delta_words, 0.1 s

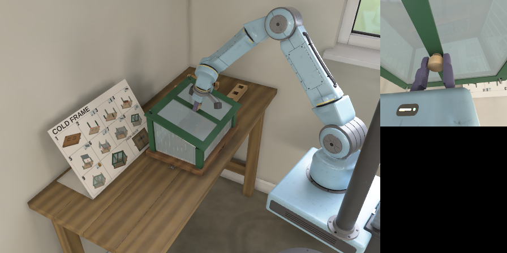R 14 827 1224, -24 96 14, -49 0 -87, 27. Base. Camera 1018, -1 60 80, 100 1 0

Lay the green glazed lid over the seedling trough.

R down 5 tipaway 1 tipleft 1 close 27 B500500500
